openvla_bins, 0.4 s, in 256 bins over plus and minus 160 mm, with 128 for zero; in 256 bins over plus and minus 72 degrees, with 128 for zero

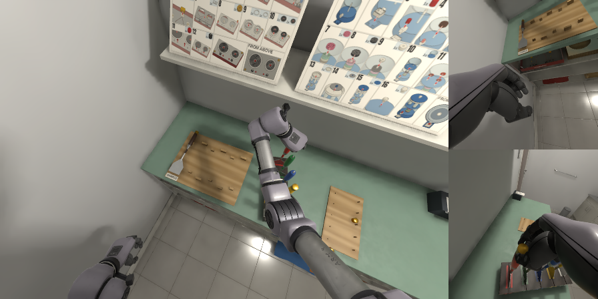R 305 -36 764, 19 15 97, 84 48 -24, 17, tips 15 31 123, 22 62 125, 5 63 125, -12 41 57, -27 39 52. L -339 399 672, 3 62 79, 7 79 -62, 26, tips 15 -26 124, 22 -68 126, 5 -68 126, -11 -40 66, -27 -38 59. Base. Camera 993, 0 -44 -90

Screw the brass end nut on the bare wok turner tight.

128 128 128 129 129 130 5 128 123 130 128 130 128 128 130 128 128 129 127 128 128 128 128 128 128 128 128 128 71 128 128 128 128 128 128 128 128 128 128 128 128 128 128 128 128 128 128
